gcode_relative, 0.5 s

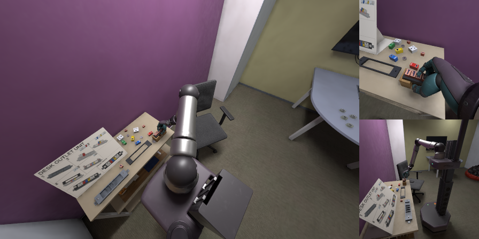R 470 -217 877, 1 53 -85, 100 1 1, 16, tips 15 24 124, 17 67 125, 6 43 74, -10 41 66, -21 39 60. Base. Camera -12 95 1775, 39 -46 -80, -77 -64 0

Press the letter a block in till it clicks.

G91 G1 X-0.7 Y0.4 Z2.4 A0.0 B0.0 C0.0 S18.6
M100 (index) -2.4 2.8 1.0
